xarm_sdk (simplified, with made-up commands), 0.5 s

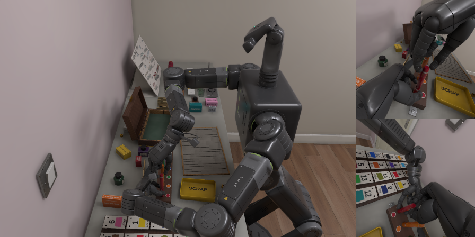R 380 148 154, 0 0 -100, 80 60 0, 11, tips 15 28 125, 15 65 125, 7 44 74, -10 40 66, -21 39 60. L 384 152 71, -64 -38 -67, -51 86 0, 11, tips 15 -29 124, 15 -66 125, 6 -43 74, -10 -40 66, -21 -39 60. Base. Camera 310 999 980, 1 -83 -56, -100 -2 2
right.set_servo_cartesian([380.1, 148.1, 154.5, 179.9, -0.2, 126.6])
right.set_gripper_position(95)
right.move_thumb(15.4, 28.5, 124.5)
right.move_index(15.1, 64.8, 125.2)
right.move_middle(6.5, 43.7, 74.1)
right.move_ring(-9.6, 40.4, 66.1)
right.move_little(-21.4, 39.1, 59.8)
left.set_servo_cartesian([384.0, 151.6, 70.7, 179.9, -48.1, -149.3])
left.set_gripper_position(96)
left.move_thumb(14.9, -28.7, 124.4)
left.move_index(15.4, -65.6, 125.0)
left.move_middle(6.1, -43.5, 74.3)
left.move_ring(-9.5, -40.4, 65.5)
left.move_little(-21.4, -39.4, 59.8)
base.move(0.0, 0.0, 0.0)

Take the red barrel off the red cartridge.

right.set_servo_cartesian([380.1, 148.0, 153.2, 179.9, -0.2, 126.4])
right.set_gripper_position(19)
right.move_thumb(14.4, 34.5, 124.5)
right.move_index(16.1, 60.3, 125.2)
right.move_middle(6.5, 43.7, 74.2)
right.move_ring(-9.6, 40.5, 66.1)
right.move_little(-20.8, 39.4, 59.0)
left.set_servo_cartesian([384.0, 151.3, 70.8, 179.9, -48.1, -149.3])
left.set_gripper_position(35)
left.move_thumb(14.9, -33.7, 124.4)
left.move_index(15.4, -62.6, 125.0)
left.move_middle(5.7, -43.6, 73.9)
left.move_ring(-9.5, -40.3, 65.0)
left.move_little(-21.2, -39.4, 59.8)
